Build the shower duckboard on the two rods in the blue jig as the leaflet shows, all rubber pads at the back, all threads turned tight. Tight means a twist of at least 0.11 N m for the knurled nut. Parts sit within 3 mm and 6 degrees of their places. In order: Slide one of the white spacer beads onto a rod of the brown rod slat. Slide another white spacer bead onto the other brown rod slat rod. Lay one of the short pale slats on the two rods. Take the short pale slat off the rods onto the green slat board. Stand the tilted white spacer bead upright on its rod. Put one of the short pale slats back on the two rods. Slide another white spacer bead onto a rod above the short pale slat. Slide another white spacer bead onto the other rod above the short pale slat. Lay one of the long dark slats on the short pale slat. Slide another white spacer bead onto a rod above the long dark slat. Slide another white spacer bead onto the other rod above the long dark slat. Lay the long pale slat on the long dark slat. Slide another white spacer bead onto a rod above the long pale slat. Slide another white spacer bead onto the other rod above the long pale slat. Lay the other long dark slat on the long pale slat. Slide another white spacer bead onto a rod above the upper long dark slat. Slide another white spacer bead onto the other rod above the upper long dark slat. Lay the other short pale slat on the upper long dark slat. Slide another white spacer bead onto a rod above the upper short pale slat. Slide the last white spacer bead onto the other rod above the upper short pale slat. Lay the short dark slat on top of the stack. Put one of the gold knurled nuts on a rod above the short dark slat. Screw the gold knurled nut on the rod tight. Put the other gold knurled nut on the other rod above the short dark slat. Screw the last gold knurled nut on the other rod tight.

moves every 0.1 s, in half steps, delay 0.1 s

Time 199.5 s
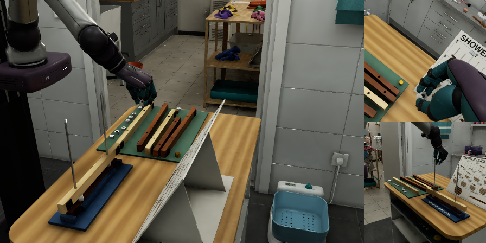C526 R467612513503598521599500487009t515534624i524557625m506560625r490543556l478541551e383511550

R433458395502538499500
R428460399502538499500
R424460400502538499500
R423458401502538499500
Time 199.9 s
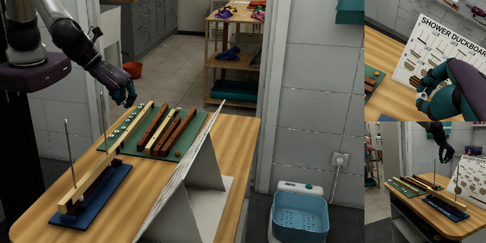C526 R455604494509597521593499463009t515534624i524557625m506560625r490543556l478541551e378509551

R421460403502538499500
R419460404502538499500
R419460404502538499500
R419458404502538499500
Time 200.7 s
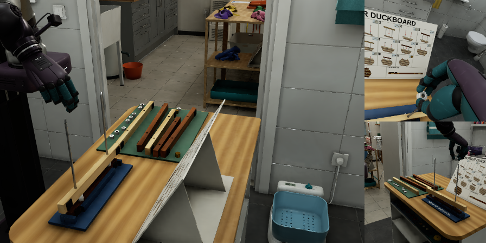C526 R428592460520596518566500425009t515534624i524557625m506560625r490543556l478541551e373510547

R475512473500512500500
R490514491
hold
hold
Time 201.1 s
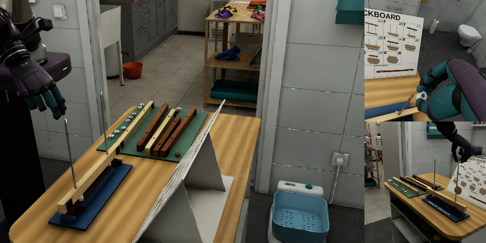C526 R425594456521596517562500422009t515534624i524557625m506560625r490543556l478541551e372511545

hold
hold
R499498503
R500498504i498494498
R500498506
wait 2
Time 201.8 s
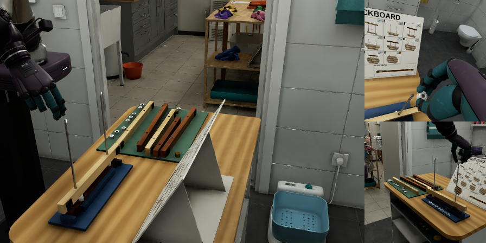C526 R425594456521596516562500422009t515534624i523557625m506560625r490543556l478541551e372511546

hold
R510502509
R518502515
R519504516
R511504511
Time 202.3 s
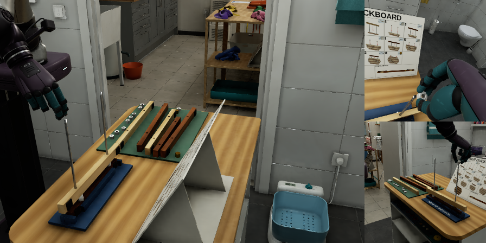C526 R427594457521596517562500422009t515534624i523557625m506560625r490543556l478541551e373511546

R504510505
R501514502
R499522503
R497528503
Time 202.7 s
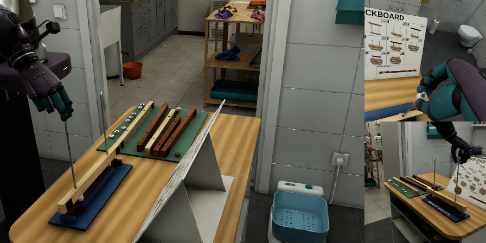C526 R429597458521596517562500422009t515534624i523556625m506560625r490543556l478541551e374512546

R497548503
R497570503
R499590503
R499600503
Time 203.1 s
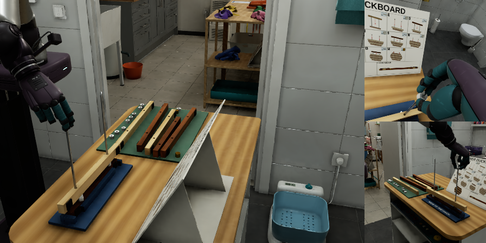C526 R428609458521596517562500422009t514534624i523557625m506560625r490543556l478541551e373515541

R499606503e497544452
R499606503e496548450
R499606503e492552450
R497606503e487556447
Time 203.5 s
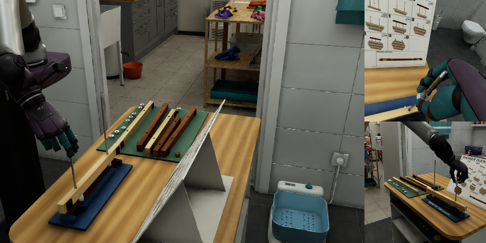C526 R428626458521596517562500422009t514534624i523557625m506560625r490543556l478541551e373523532

R499600503499500498500e483558449
R499590503
R499568503
R499546503
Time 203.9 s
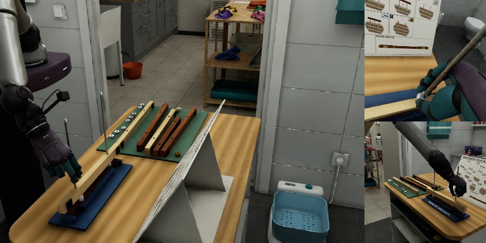C526 R428644458521596517563500422009t514534624i523556625m506560625r490543556l478541551e370533524

R499522503
Rt502510497m500498500
R498508505t502512496
Rt502514495i499493497
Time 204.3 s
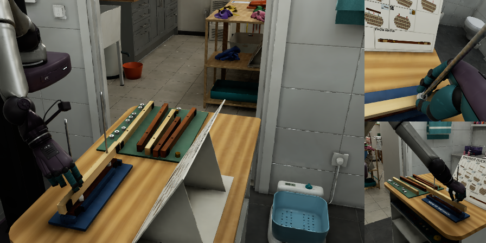C526 R428648458522596516563499422009t515534624i523556625m506559624r490543556l478541551e369535522

hold
R498506505
R498496505t501514495
R500482504
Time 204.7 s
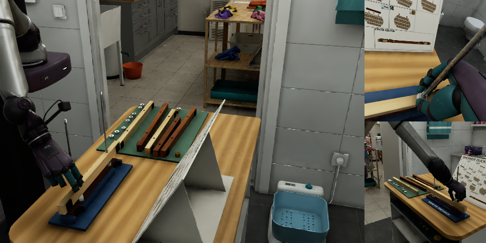C526 R428647458521596516563499422008t515535624i524556624m506560625r490543556l478541551e369535523

R499456503
R499430503t502512496i498492497m500495498
R499410503
R499406503
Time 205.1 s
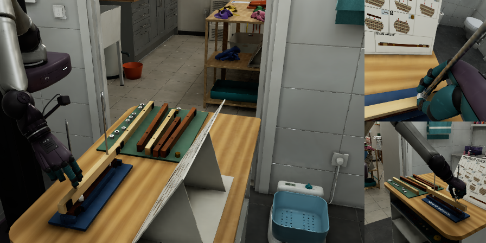C526 R428637458521596516562499422008t514535623i524556625m506560626r490543556l478541551e370528528

R499406503
R499408503
R499408503
R499408503
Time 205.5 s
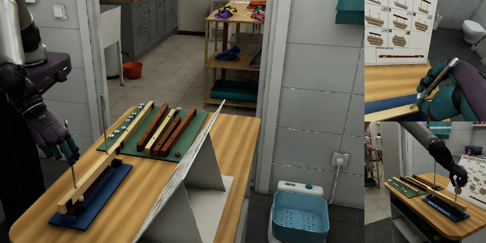C526 R428621458521596516562499422008t514535623i524556625m506560625r490543556l478541551e372520536

R499408503t504512496
R497408503
R499410503
R499414503
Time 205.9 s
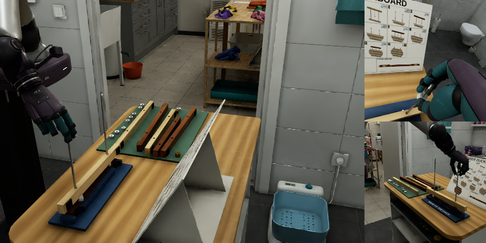C526 R428607458521596516562499422008t515535623i524557625m506560625r490543556l478541551e373513543

R499432503
R499450503
R497462503
R496464508
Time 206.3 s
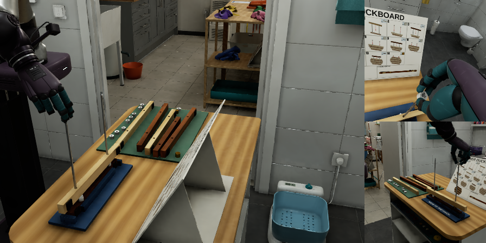C526 R429595458521596517562500422008t515535623i524557625m506560625r490543556l478541551e373511547

R494472524
R491486544
R484510572499500503500
R477530594
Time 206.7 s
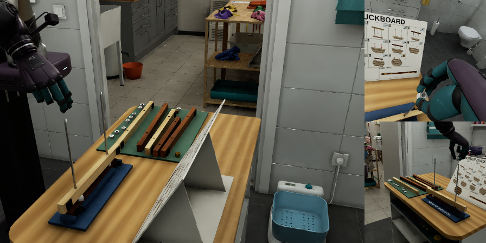C526 R427592465521596516562500422008t515535623i524557625m506560625r490543556l478541551e371506552

R473544612497498503500
R471550617497498503500
R473550621498498505500
R473552621
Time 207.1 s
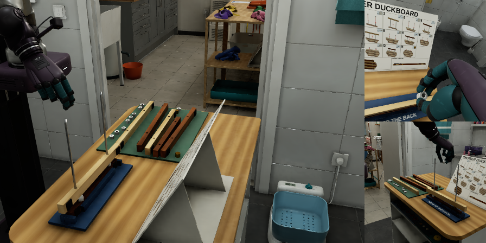C526 R422601485519597515563499422008t515535623i524557625m506560625r490543556l478541551e366500564

R473552621499498503500
R473552621497498503500
R476554620e481486546
R481554616497498503500e484490536
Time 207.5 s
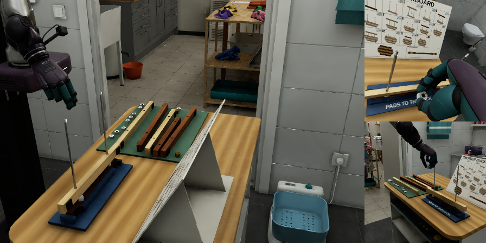C526 R418609504517598513564499423008t515535623i524557625m506560625r490543556l478541551e361497573

R488552600e483496517
R495548585500498504500e491498503
R501546572e511500500
R509548569e539502501
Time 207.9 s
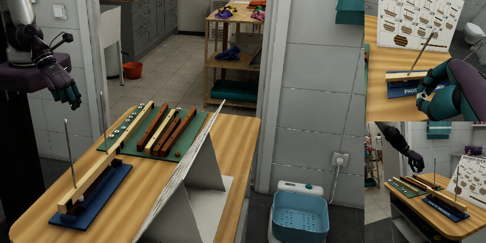C526 R416618522515598512564500423008t515535623i524557625m506560625r490543556l478541551e360496575

R514552567499498503500e557506498
R520554565e568510494
R522550558497500503500e572514492
R523546549e572516492
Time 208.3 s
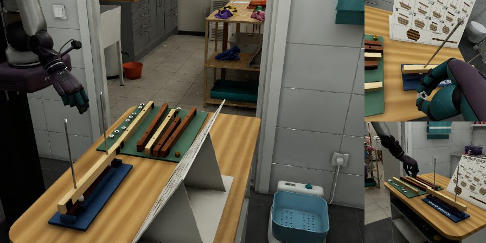C526 R420629536514598512565500424008t515535623i524557625m506560625r490543556l478541551e371497575

R524544540496500501500e572520492
R524544540e585524505
R525544540498500501500e605530529
R526542541499500503500e622538557
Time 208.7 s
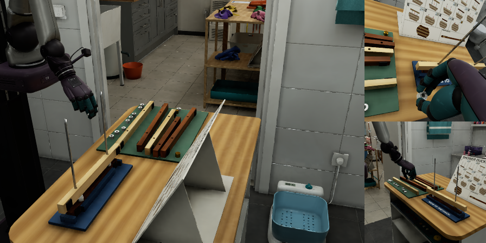C526 R424636542513599511565500424008t515535623i524557625m506560625r490543556l478541551e386502575

R528544541e629548582
R531544542e628560602
R532556546496500501500e635588629
R535570549496498501500e640626665
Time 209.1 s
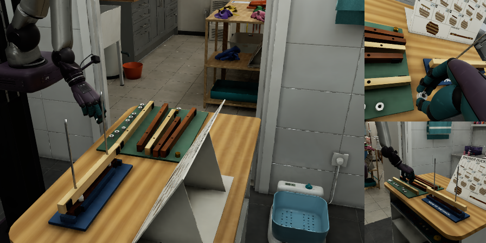C526 R429644550512599511565501424008t515535623i524557625m506560625r490543556l478541551e410513592

R530576540e625652669
R518574525e596660648
R506568511e567652618
R499562503e545644598
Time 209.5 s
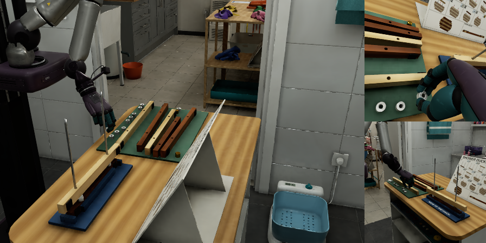C526 R434658556510599509566500425008t515535623i524557625m506560625r490543556l478541551e429540619

R498546501e524618576
R498530501e509582554
R497516499e504544528
Re502520510
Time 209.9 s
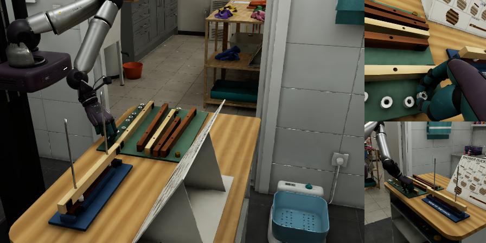C526 R434666557511599509566500425008t515535623i524557625m506560625r490543556l478541551e432557630

hold
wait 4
R497500497
hold
hold
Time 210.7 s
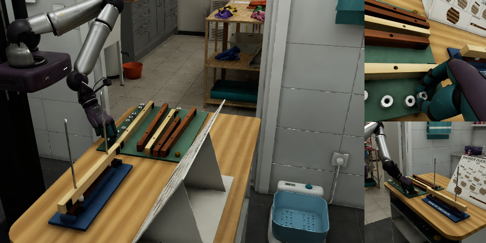C526 R434667556511599509566500424008t515535623i524557625m506560625r490543556l478541551e433558630

hold
Rt501508498i498494498m500497499
Rt500502500i500499500m500499500
Rt500498500i500502500m500502500
Rt500497500i500504500m500504500
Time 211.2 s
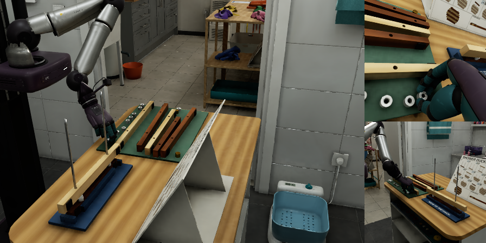C526 R434667556511599509566500425010t515534624i524557625m506560625r490543556l478541551e433558630

Rt500494500i500508500m500507500r500499501l500500501
Rt501492500i500510500m500508500r500498503
Rt500495500i500507500m500505500r501497504l501498505
Rm500503500r500498506l500499503
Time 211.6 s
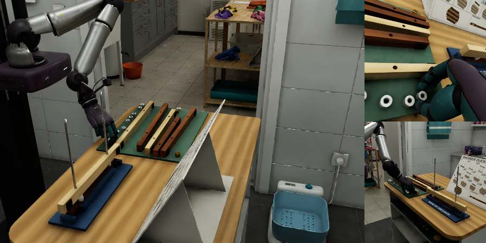C526 R434667556511599509566500424024t515527624i524566625m506567625r490542558l478541552e433558630

R497496499m500501500r500500504l501497504
R497484499m500499500r500500504l501498503
R497468497m500499500l501499503
R497446493r500500502
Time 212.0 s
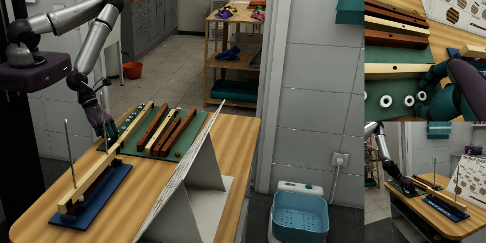C526 R434665556511599509566500424027t515526624i524568625m506568625r490540564l479538557e432555630

R492436479498496501500r500500502
R484442452499490503500l500501501
R476456424497486503500
R469466399497482503500e532494386
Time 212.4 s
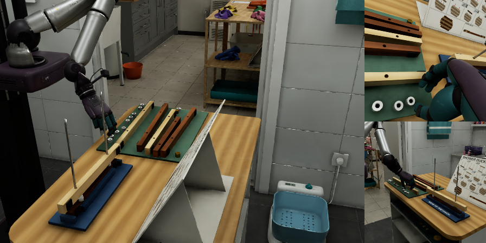C526 R432654549509599508569500428027t515526624i524568625m506568625r490540566l479539559e431546623

R464470385497478503500
R460470381497476503500
R460472381495476504500
R460472381495478504500
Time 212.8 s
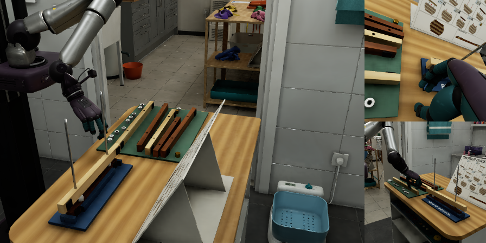C526 R426649530506600507578500437027t515526624i524568625m506568625r490540566l479539559e436548599

R464472381494476502500
R474470378494476502500e494520385
R489472378494474502500e489522395
R509474379494474502500e487524409
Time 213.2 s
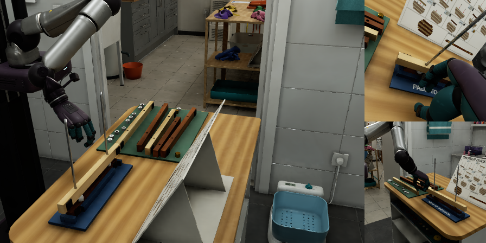C526 R421644505503600504587500451027t515526624i524568625m506568625r490540566l479539559e436551578

R530476384494474502500e486524422
R551480396494476502500e488524440
R563490412494478502500e491526452
R559510435494482500500
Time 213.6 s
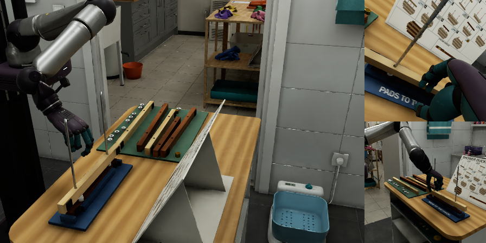C526 R427641487501600502593500464027t515526624i524568625m506568625r490540566l479539559e433555565

R544530458496488500500
R524536478
R510534492
R504526499
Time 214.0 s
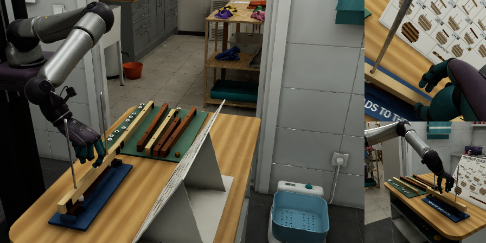C526 R435646480500600500596500471027t515526624i524568625m506568625r490540566l479539559e433560560

R501522502
R499522503
R498524501e504520499
R498522501
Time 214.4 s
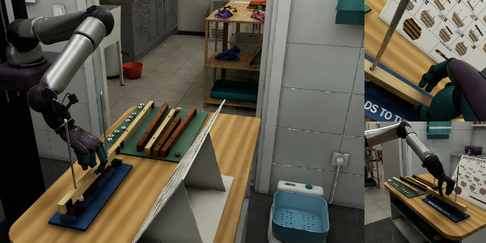C526 R435651480500600500596500471027t515526624i524568625m506568625r490540566l479539559e433563560

R498516501
R498508501
hold
hold
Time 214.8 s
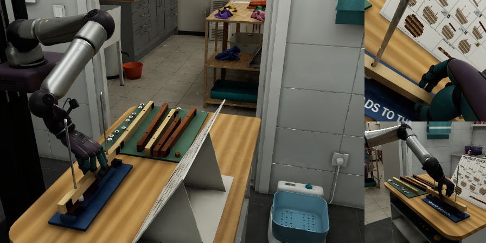C526 R435653480500600500596500471027t515526624i524568625m506568625r490540566l479539559e433565559

Rt500507500i500493500m500492500
Rt500510500i500490500m500490500
Rt500501500i500499500m500499500
Rt501505499i499500500m500499499r500500499
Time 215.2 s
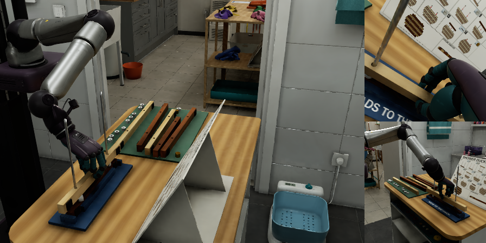C526 R435653480500600500596499471016t515531624i524562625m506562626r490540566l479539559e433565559

Rt502511496i499498498m500496497r500500497l500500497
Rt502517495i499492498m500491497l501500497
Rr500500497
Rr500500497l501501498
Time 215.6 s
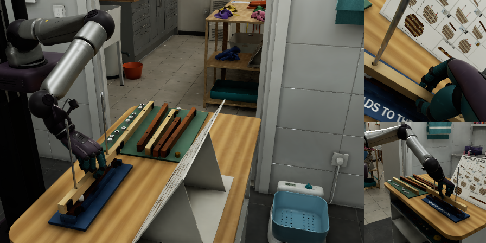C526 R435653480500600500596500471013t515533623i523562625m507562625r490540563l479539556e433565559

Rl500500498
Rr500500497l500500498
Rr500500497l500500498
hold
Rr500501497l500501498
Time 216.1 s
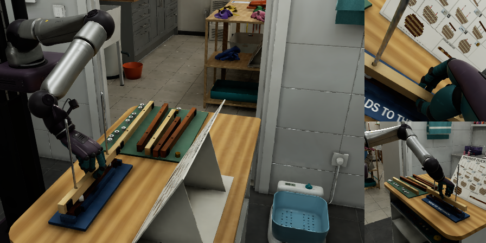C526 R435653480500600500596499471013t515533624i524562625m507562625r490540559l479540553e433565559

hold
R500498504
Rr499501499l500501499
hold
hold
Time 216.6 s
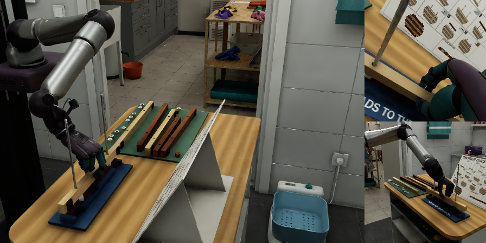C526 R435653480500600500596500471013t515533624i523562625m507562625r490542557l478541551e433564559

R499494503r500501499
R499490503
R499484503
R499478503502500499500
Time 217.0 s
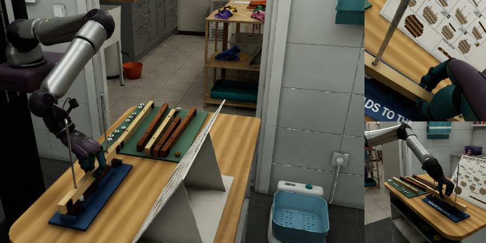C526 R435652480500600500596500471013t515533624i523562625m507562625r490542556l478541551e433564560

R499466503
R499458503502498499500
R499458503502500499500
R499466503e500490504
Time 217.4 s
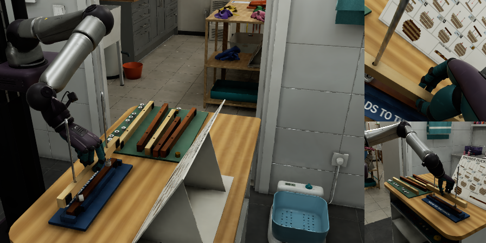C526 R435645480501600501596500471013t515533624i523562625m507562625r490542556l478541551e433560560

R499478503e502498506
Re501498502
R501494502
hold
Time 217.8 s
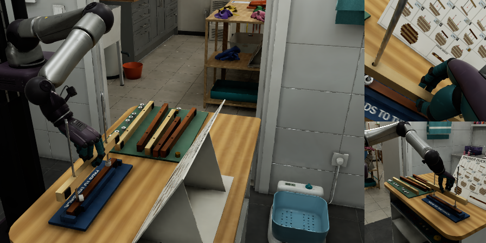C526 R435643480501600502596500471013t515533624i523562625m507562625r490542556l478541551e433559561

R499496503
hold
hold
R496490501500498496500
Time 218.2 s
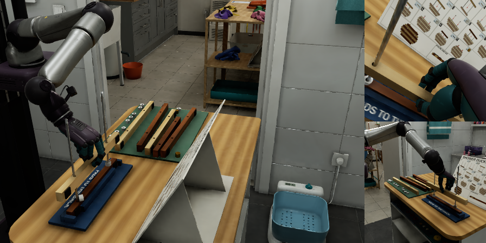C526 R435643480501600502596500471013t515533624i523562625m507562625r490542556l478541551e433559561

R496484500500498494500
R496474500
R496466501
R496448501
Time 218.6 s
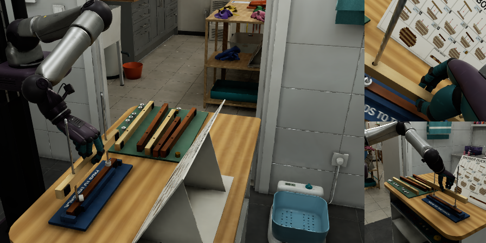C526 R435638480504600501596497472013t515533624i524562625m507562625r490542556l478541551e432556560

R498430501e495468515
R498416501e494464517
R498412501m499492496r500501500e492462518
R498414501e491462516
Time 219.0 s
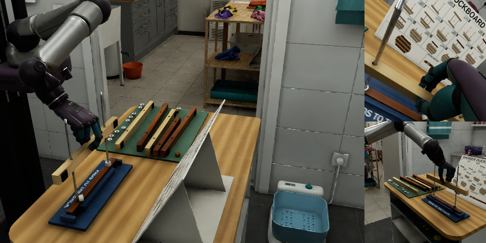C526 R435624480504600501596497472013t515533624i524562625m506562625r490543556l478541551e430550563

R498414501e488460515
R498414501e488462515
R499414503e486462514
R499414503e486464514
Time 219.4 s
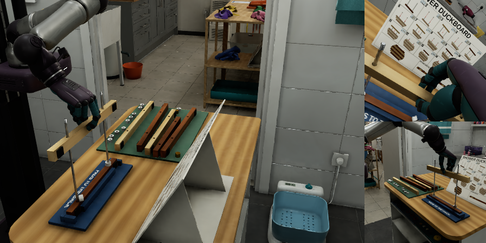C526 R435609480504600501596497472013t515533624i524562625m506562625r490543556l478541551e428542566

R499414503e485466512
R498414501e485468510
R498418501e486470507
R498432501e487476505
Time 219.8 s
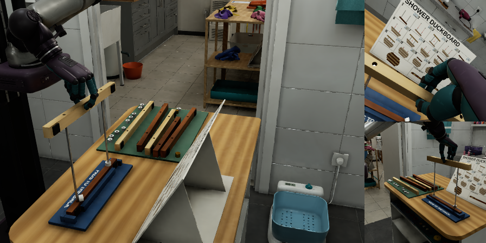C526 R435595480504600501596497472013t515533624i524562625m506561625r490543556l478541551e425536568

R496452501
R498474501
R498486501
hold
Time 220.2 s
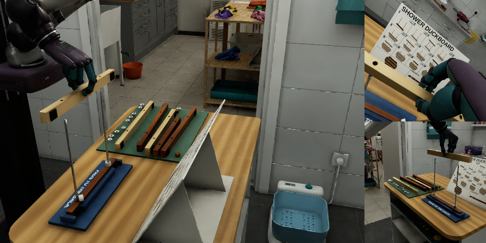C526 R435589480503600502596497472013t515533624i524562625m506561625r490543556l478541551e424534569

hold
hold
R506500511
R515504524
R535508547e517500547
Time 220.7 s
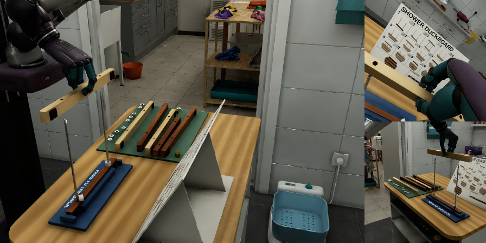C526 R436589480504600502596497472013t515533624i524562625m506561625r490543556l478541551e424534570

R551512568e523502568
R566520584e526504586
R572526595e523506596
R572532597e519510597
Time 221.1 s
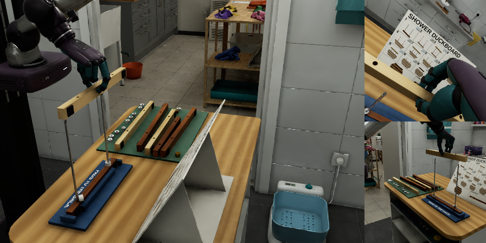C526 R445592493504600501596497472013t515533624i524562625m506561625r490543556l478541551e429534585

R572538597502500499500e515516597
R573546594e513520591
R571552593e509524588
R570556589e507528583
